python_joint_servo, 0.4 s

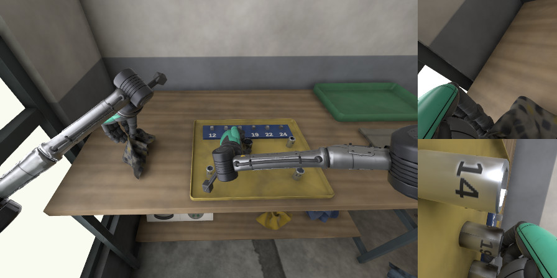R joints 80 28 -107 99 8 -86 44, 560 -125 26, 40 -72 -56, 88 48 1, 15, tips 14 27 124, 15 71 125, 7 45 63, -10 42 56, -22 41 51. L joints 57 33 -50 95 20 -113 92, 554 236 90, 0 0 -100, -50 -87 0, 0, tips 14 -36 125, 19 -51 126, 3 -50 126, -12 -47 122, -28 -49 109. Torso joints 272. Base. Head -1 39. Camera 127 -1 489, 71 -1 -70, -1 -100 0
right.servo_j([1.398, 0.481, -1.861, 1.727, 0.146, -1.498, 0.764])
right.gripper.move(0.015)
right.move_thumb(0.014, 0.027, 0.124)
right.move_index(0.015, 0.071, 0.125)
right.move_middle(0.007, 0.045, 0.063)
right.move_ring(-0.010, 0.042, 0.056)
right.move_little(-0.022, 0.041, 0.051)
left.servo_j([0.988, 0.581, -0.867, 1.663, 0.342, -1.973, 1.606])
left.gripper.move(0.000)
left.move_thumb(0.014, -0.036, 0.125)
left.move_index(0.019, -0.051, 0.126)
left.move_middle(0.003, -0.050, 0.126)
left.move_ring(-0.012, -0.047, 0.122)
left.move_little(-0.028, -0.049, 0.109)
torso.move(0.272)
base.move(0.000, 0.000, 0.000)
head.move(-0.011, 0.681)

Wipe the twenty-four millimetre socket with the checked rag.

right.gripper.move(0.031)
right.move_thumb(0.015, 0.015, 0.124)
right.move_index(0.015, 0.078, 0.125)
right.move_middle(0.007, 0.044, 0.070)
right.move_ring(-0.010, 0.040, 0.064)
right.move_little(-0.021, 0.040, 0.057)
left.move_thumb(0.016, -0.058, 0.118)
left.move_index(0.020, -0.039, 0.121)
left.move_middle(0.004, -0.044, 0.123)
left.move_little(-0.028, -0.050, 0.109)
head.move(-0.012, 0.678)
